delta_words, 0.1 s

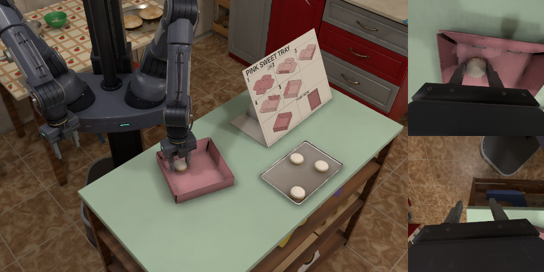R -439 953 928, 1 100 0, 65 -1 76, 60. L -76 1042 944, 1 100 0, 91 -1 42, 47. Base. Camera 1064, 0 69 72, 100 -1 0

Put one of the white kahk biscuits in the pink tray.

R right 0 L right 1 tipaway 0 open 19 B500500500
